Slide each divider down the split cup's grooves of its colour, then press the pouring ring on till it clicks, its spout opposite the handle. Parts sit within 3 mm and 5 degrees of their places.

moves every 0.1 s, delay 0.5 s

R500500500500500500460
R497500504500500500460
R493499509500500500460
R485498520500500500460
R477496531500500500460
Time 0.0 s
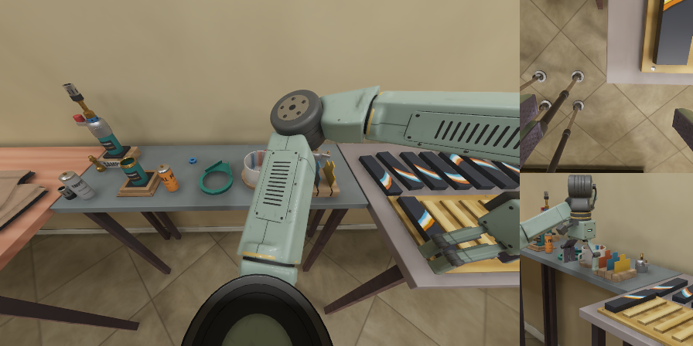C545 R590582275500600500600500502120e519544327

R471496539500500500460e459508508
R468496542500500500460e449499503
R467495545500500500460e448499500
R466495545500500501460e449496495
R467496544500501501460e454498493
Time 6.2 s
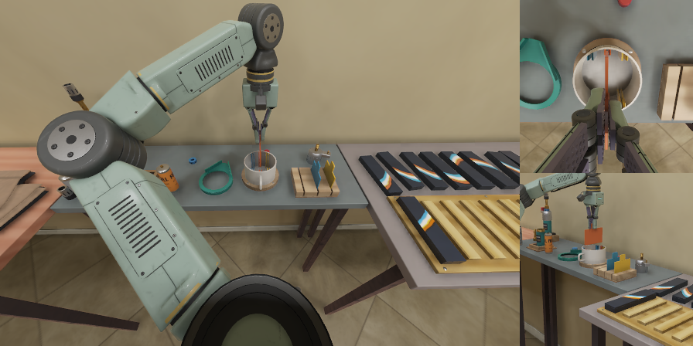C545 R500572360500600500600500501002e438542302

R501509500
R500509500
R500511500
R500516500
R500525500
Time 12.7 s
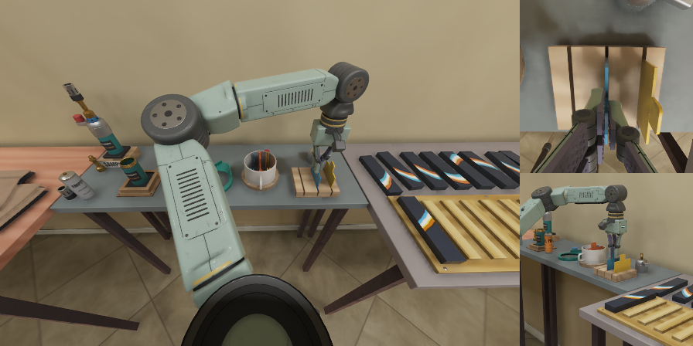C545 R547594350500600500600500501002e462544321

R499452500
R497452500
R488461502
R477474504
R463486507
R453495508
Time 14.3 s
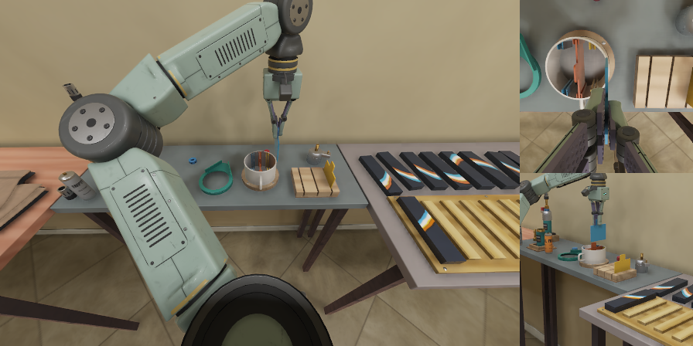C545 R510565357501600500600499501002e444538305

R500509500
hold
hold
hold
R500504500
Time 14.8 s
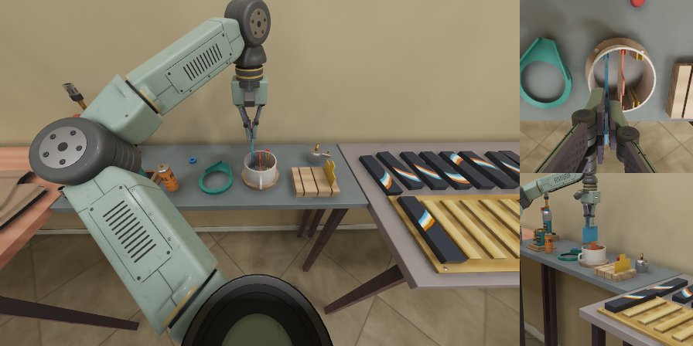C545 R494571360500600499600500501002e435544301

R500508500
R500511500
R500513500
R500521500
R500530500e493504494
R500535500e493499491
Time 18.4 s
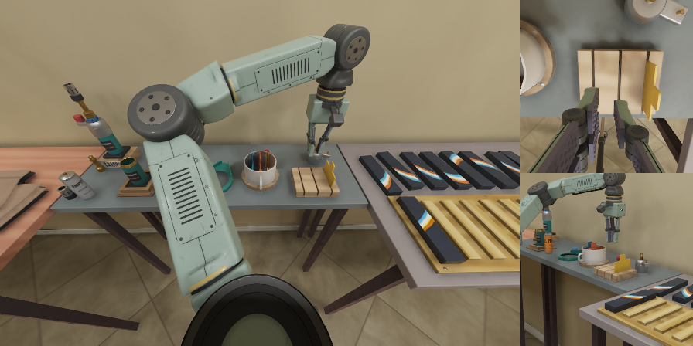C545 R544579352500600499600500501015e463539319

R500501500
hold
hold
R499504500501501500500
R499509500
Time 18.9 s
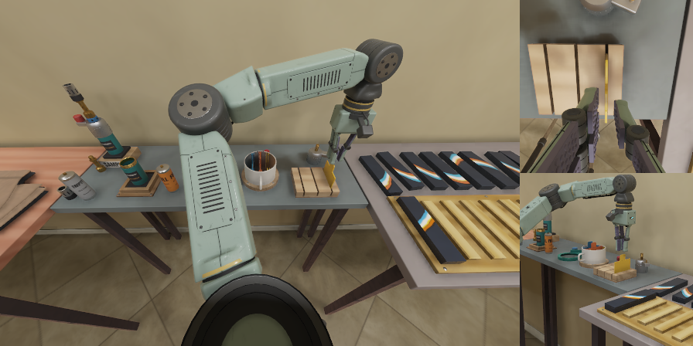C545 R558585350500600500600500501015e473541324

R499516500
R500521500
R500519500
R500512500
R500505500
hold
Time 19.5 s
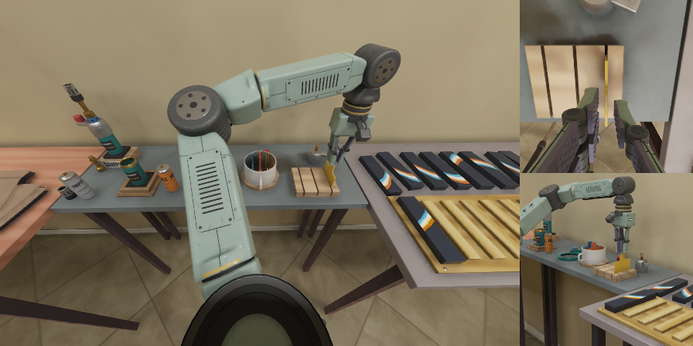C545 R558587350500600501600500500015e472542324

hold
R500500500500500500485
hold
hold
hold
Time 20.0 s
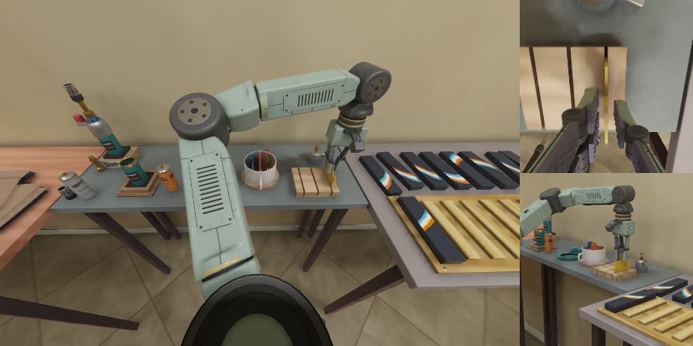C545 R558594350500600501600500500015e471545325

hold
hold
hold
hold
hold
hold
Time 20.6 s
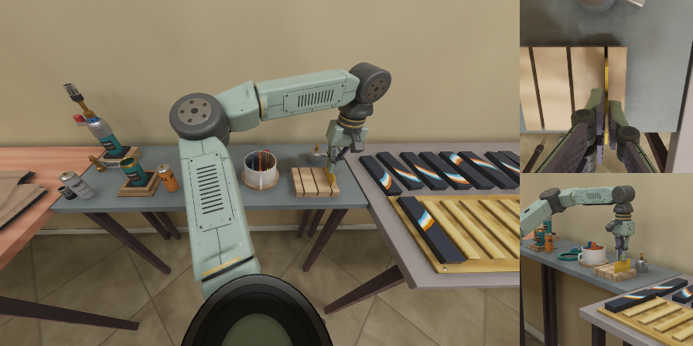C545 R558594350500600501600500500003e471545325

R500494500
R500486500
R500472500
R500460500
R499453500
R497453500
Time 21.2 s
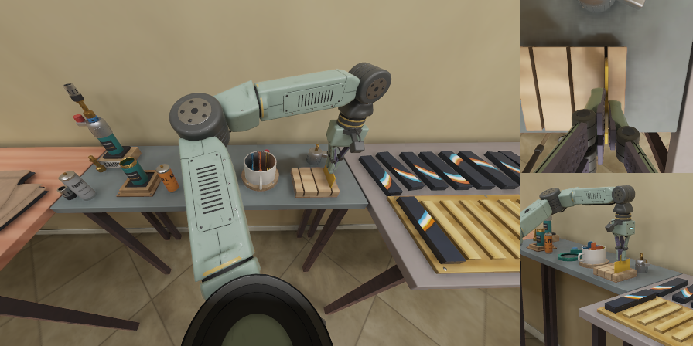C545 R558594350500600501600500500002e471545325

R489461502
R479472504
R465485507
R454494508e467500486
R449499509
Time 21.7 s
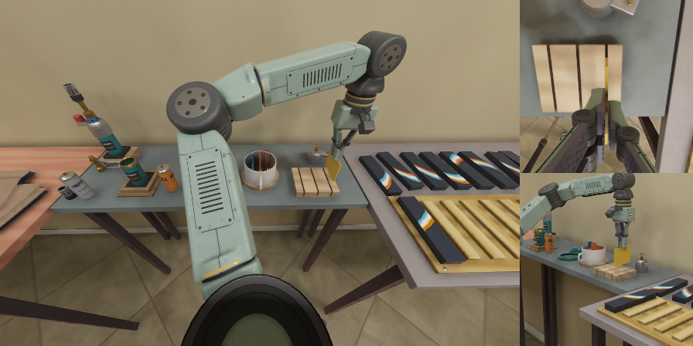C545 R558581350500600501600500500002e474539323

R448499509
R450500509
R448501510
R450501509
R456503508
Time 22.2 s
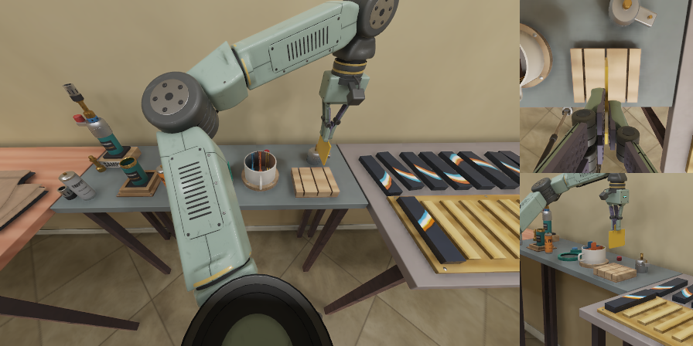C545 R544566353501600501600499500002e466535318

R467510506
R478518504
R490519502
R497516501
R501508500
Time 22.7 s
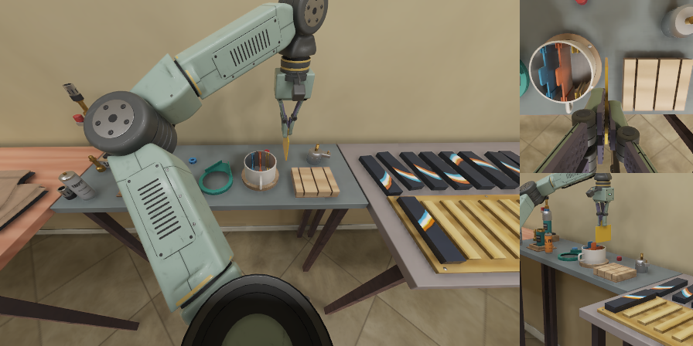C545 R519565358501600501600499500002e448539310

R501503500
hold
R500500500
R500501500
R500504500
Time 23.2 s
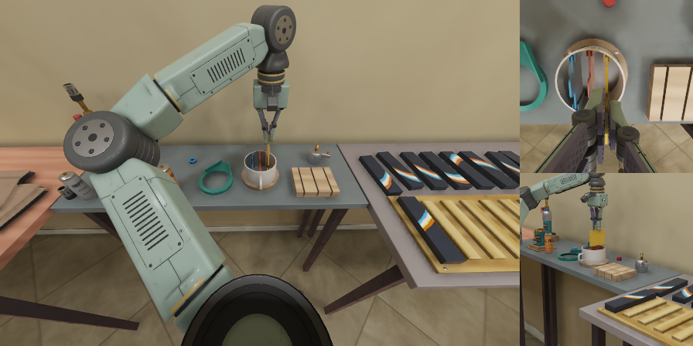C545 R507572360500600501600500500002e441545307

R500508499
R500510499
R500512500e497502498
R500521500
R500530500
R499534500
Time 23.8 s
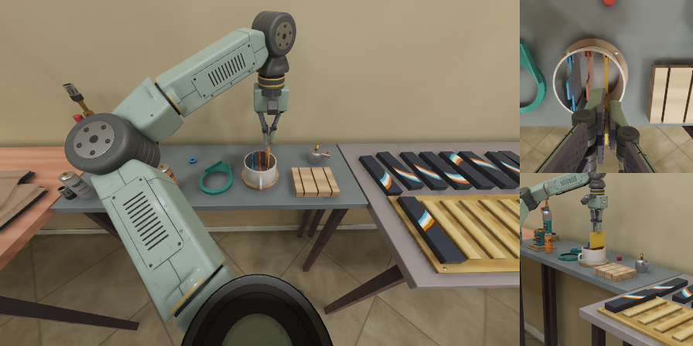C545 R507574360500600501600500500002e440546307

R499533500
R500525500
R500517500
R500508500
hold
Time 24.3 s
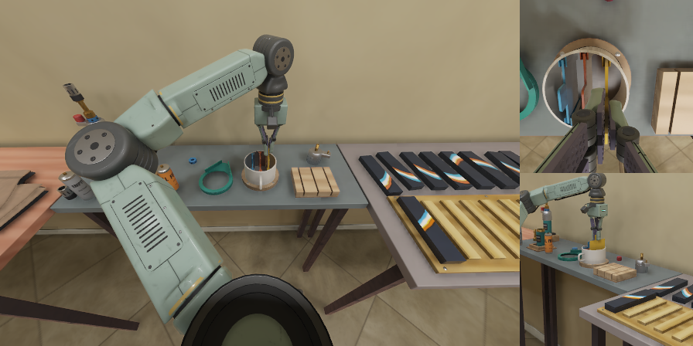C545 R507585360500600501600500500002e438549307

hold
R500504500500499500510
R500504500500499500504
R500504500500500500500
hold
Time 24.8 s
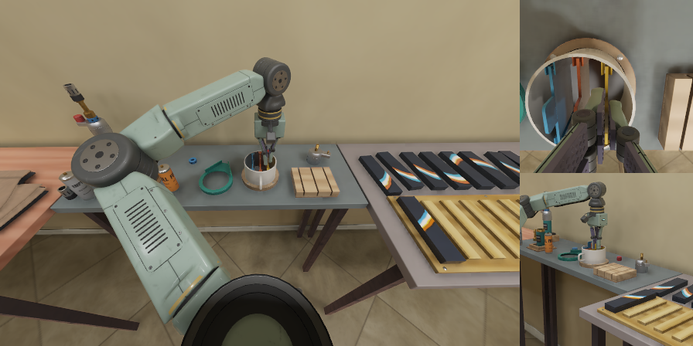C545 R507594360500600501600500500002e436554307

R500495500
R500489500
R499479500
R498466500
R492463500500498500505
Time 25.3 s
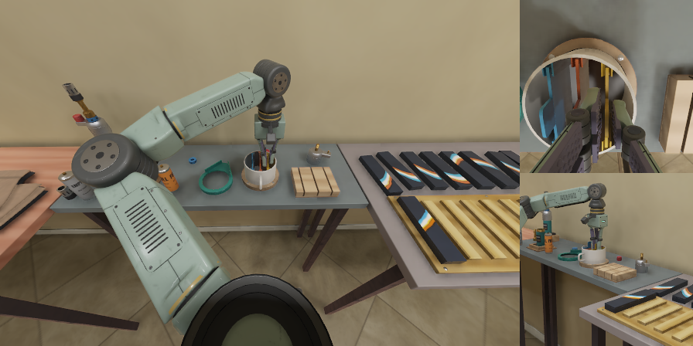C545 R507595360500600500600500500010e436555307

R482471500500496500500
R468484501500493500500
R456495502499490500500
R450504502499488500500e480496473
R447509502499488501500e480491467
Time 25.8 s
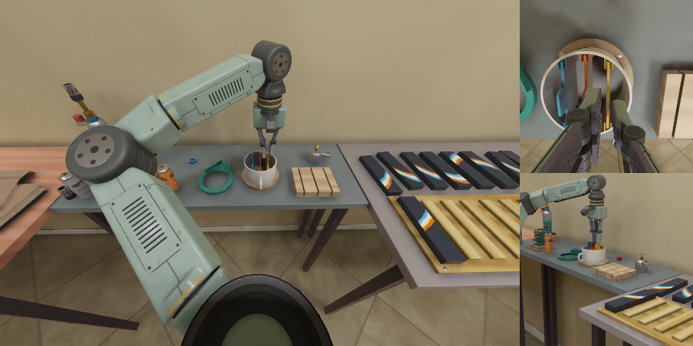C545 R506584360501600501600499501010e437551306

R456517501500490501500e483499474
R467530501500492501500e484513483
R480541501500496500500e486520490
R491546500500498500500
R499540500
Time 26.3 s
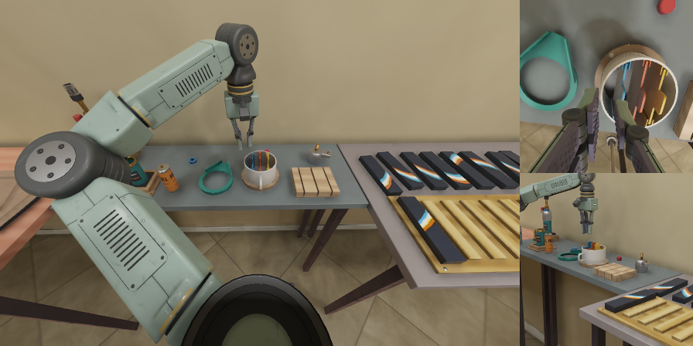C545 R486579361501600500599499517015e431547297

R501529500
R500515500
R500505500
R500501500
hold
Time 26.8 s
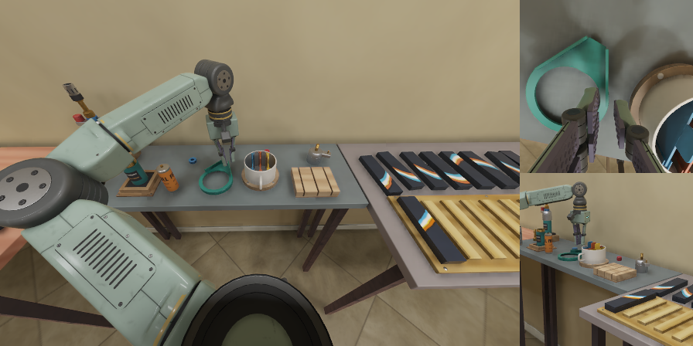C545 R473597361500600500596500527015e423553289

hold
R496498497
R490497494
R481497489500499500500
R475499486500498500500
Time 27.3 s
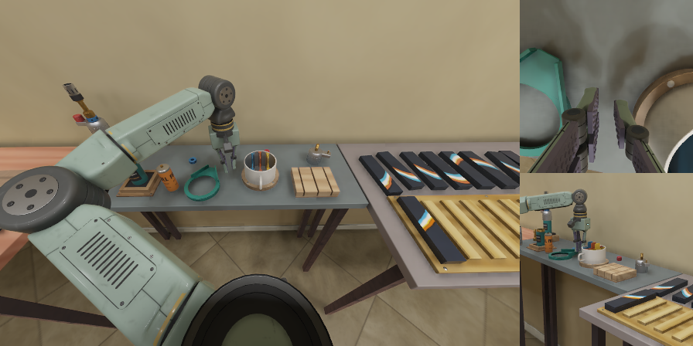C545 R473603361500600500596500527015e421557289

R478502487500498500500
R486504492
R493503496
hold
hold
hold
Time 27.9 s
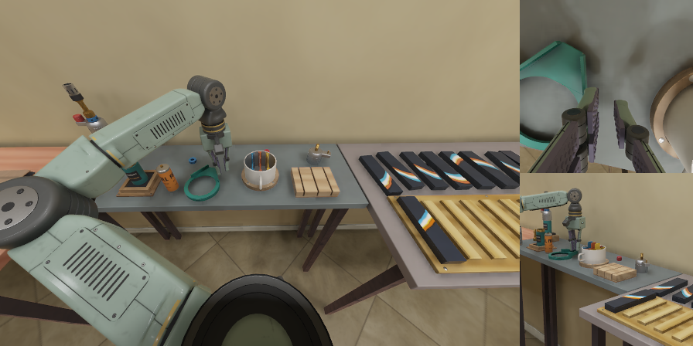C545 R466602357500600500596500528015e418557282

R501506501500499500500
R501511502
R501514501
R500513501
R500508500
hold
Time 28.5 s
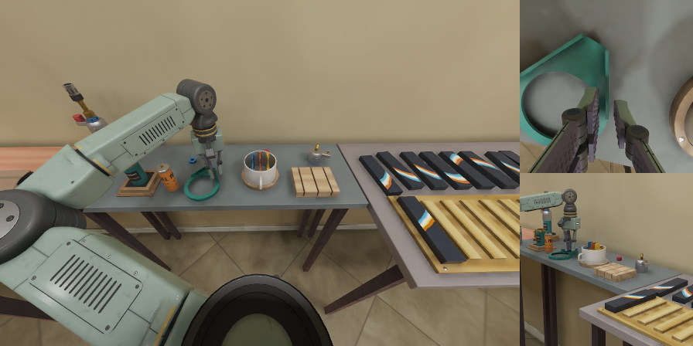C545 R462603355500600500596500529015e416558279

hold
R500500500500500500485
hold
hold
hold
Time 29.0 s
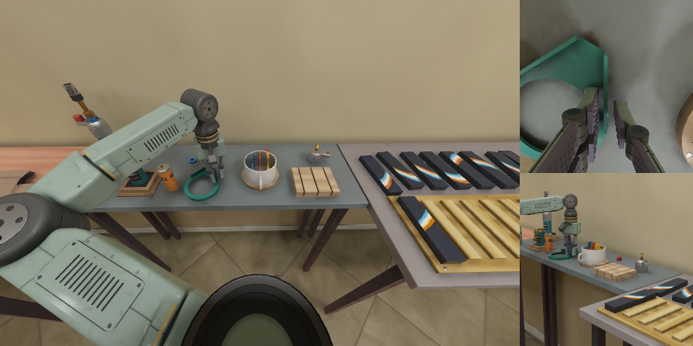C545 R462609355500600500595500530015e416561279

hold
hold
hold
hold
hold
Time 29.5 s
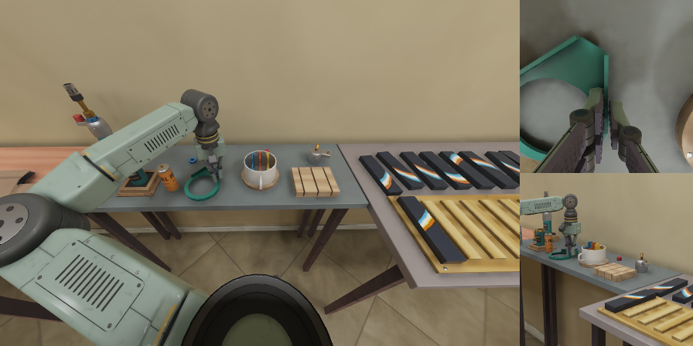C545 R462609355500600500596500530003e416561279

hold
R500493500
R500484500
R500470500
R499459500
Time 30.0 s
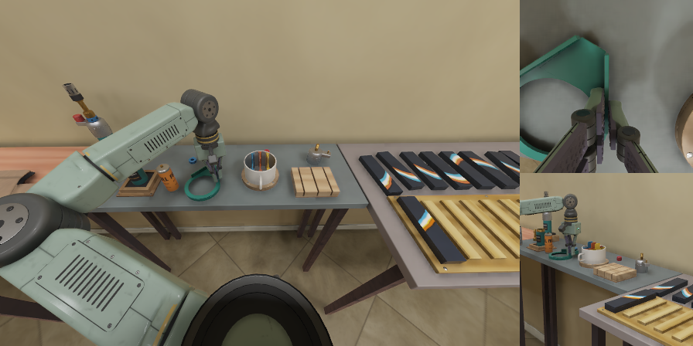C545 R462609355500600500596500530003e416561279

R500451500
R502449501500499501500
R510453503
R519462506500498500500
R532475511500496500500
R543487514500494500500
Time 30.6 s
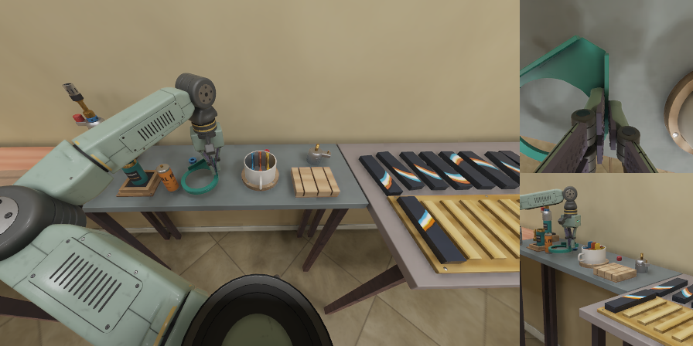C545 R462600355500600500596500530003e417556279

R550495516500493500500
R550499517500493500500e526487529
R551500517500493500500e529488529
R550501516501493500500e529491527
R549502516501493499500e529494527
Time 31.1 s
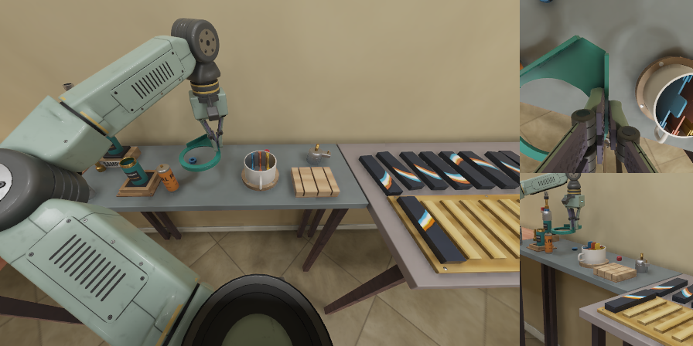C545 R470576358500600500594500533003e425544285

R543504514501494499500
R530514510
R517524506500498500500
R507524503
R502518500
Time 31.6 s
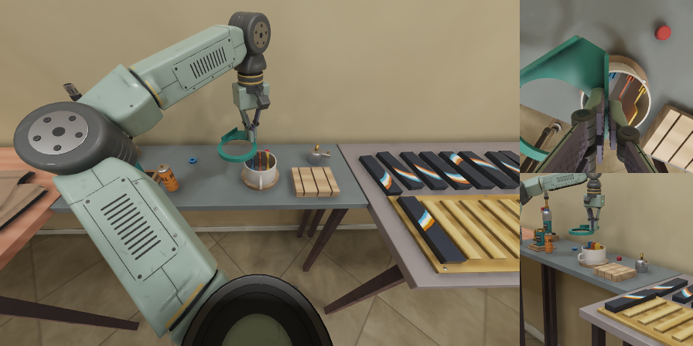C545 R497575366499600500589501545003e440538301

R500509499
R499503500
hold
hold
R499505499
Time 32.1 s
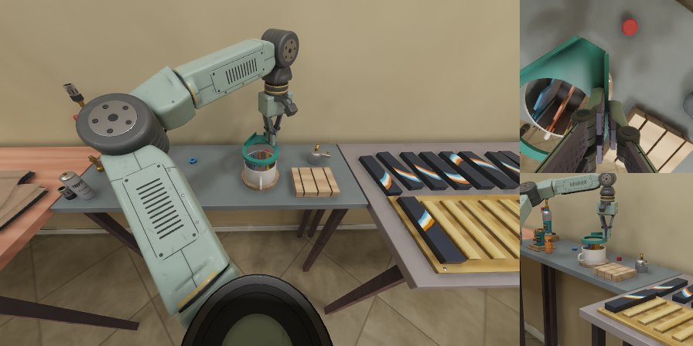C545 R511583371499600500586501551003e447540309

R499510498
R499512499
R500510499
R500509500
R500508500
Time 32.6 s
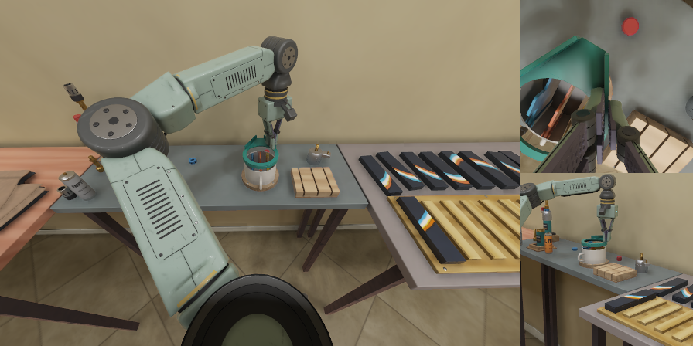C545 R511585371500600500586500551003e446541309

hold
hold
hold
R499501500500500500510
R499501500500500500504
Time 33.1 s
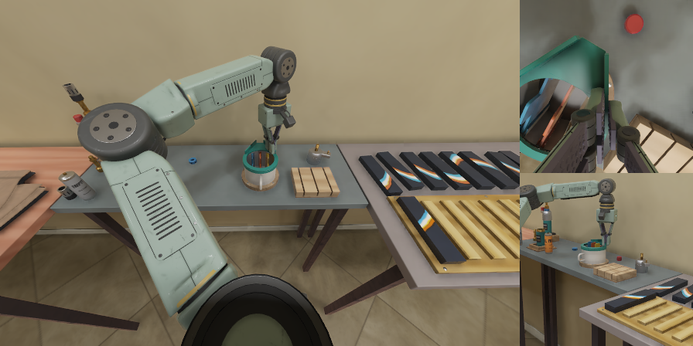C545 R510591370500600500586500551003e445543309

hold
hold
R500499500
R500494500
R500487500500501500540
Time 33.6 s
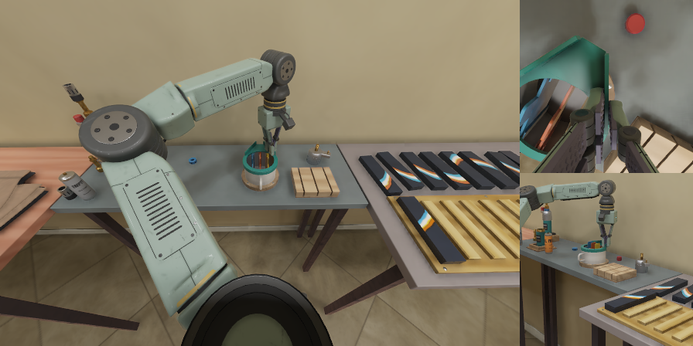C545 R510592370500600500586500551004e445544310

R499482498500503500540
R497482495500506500540
R493488492500510500540
R490495489500514500540
R489500489500516500540
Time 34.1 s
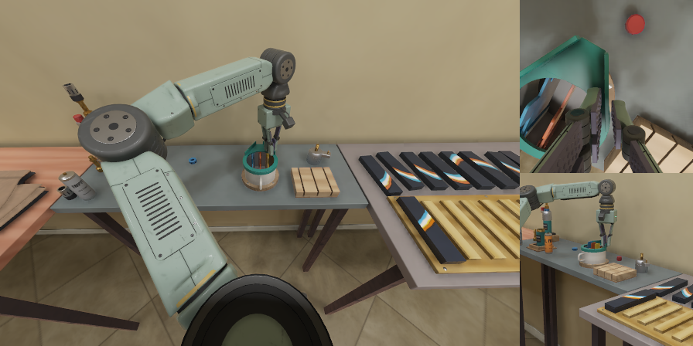C545 R510590370500600500586500550010e445543309

R490501488500516500540
R490501488500515500540
R490500488500515500538
R490502489499515500500
R491504490499514500500
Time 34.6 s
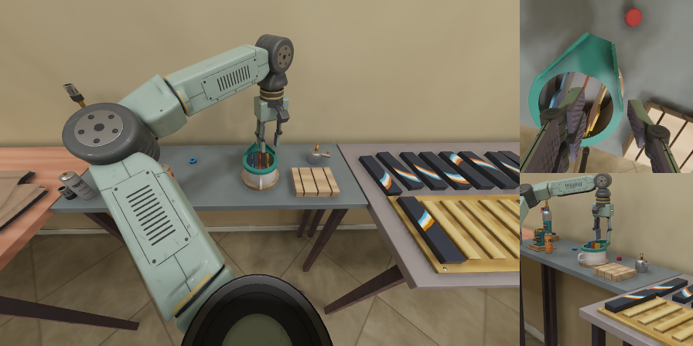C545 R507584366500600500594500535047e443542307

R494507493500509500500
R496509496500505500500e495504496
R499511499e497503498
R500512500
R500511500
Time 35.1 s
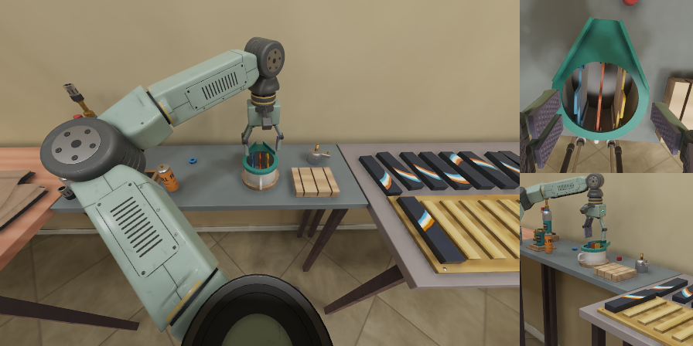C545 R502585360500600500600500507092e436545302

R500509500
R500505500
hold
hold
R500504500
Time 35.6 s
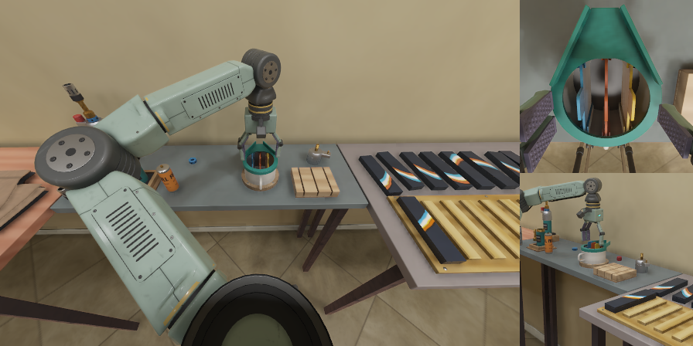C545 R500590359500600500600500501099e434548301

R500508500
R500509501
R500509500
R500510500
R500514500499500500497
R499516500
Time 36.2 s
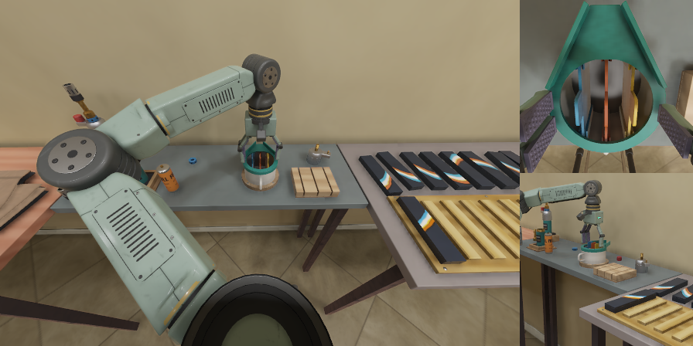C545 R500592359500600500600500501099e433549301

R499518500
R499519500
hold
hold
R499512500499500499510
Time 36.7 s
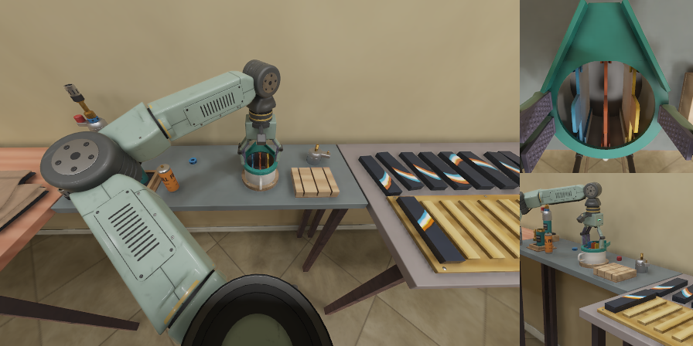C545 R500594359500600501600500501101e433550302

R499503500
R499486500
R500464500500500500496
R500451500501500500492
R501453500
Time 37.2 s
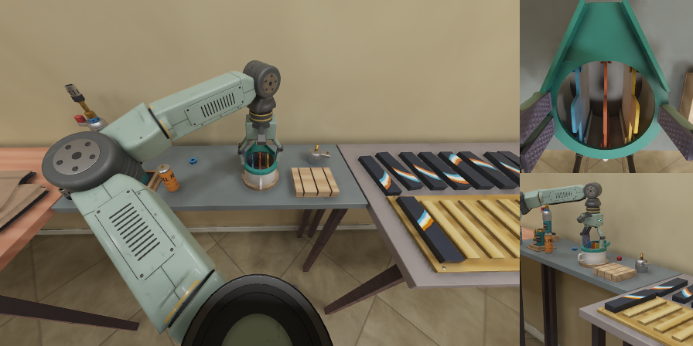C545 R500595360500600501600500501101e433551302

R500465500
R500478500
R500490500
hold
hold
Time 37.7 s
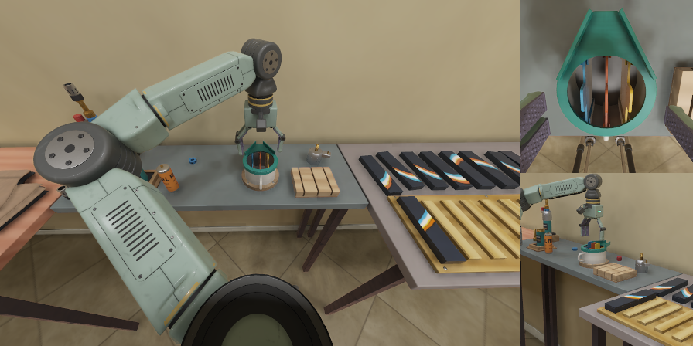C545 R500585359500600500600500501108e435545301

hold
hold
hold
hold
hold
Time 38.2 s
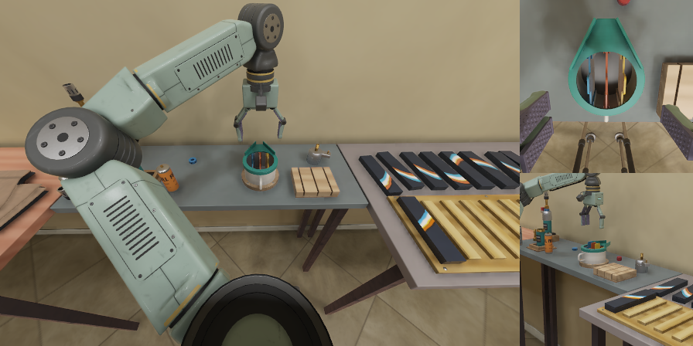C545 R500572359500600500600500501103e438540301

hold
hold
hold
hold
hold
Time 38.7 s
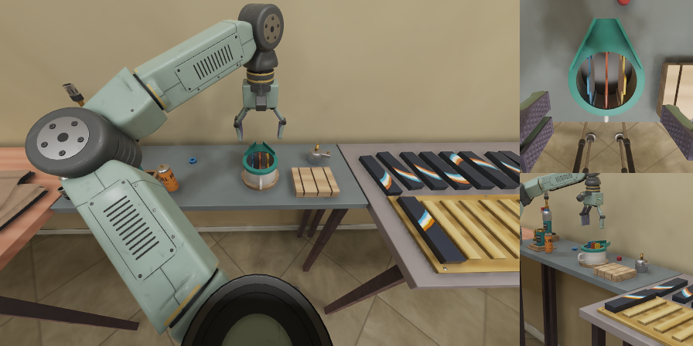C545 R500572359500600500600500501103e438540301

hold
hold
hold
hold
hold
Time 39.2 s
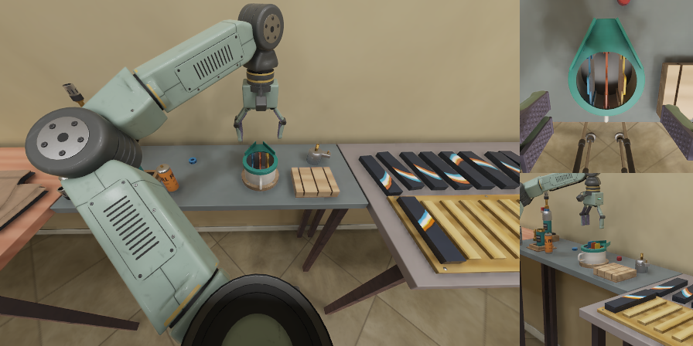C545 R500572359500600500600500501103e438540301

done
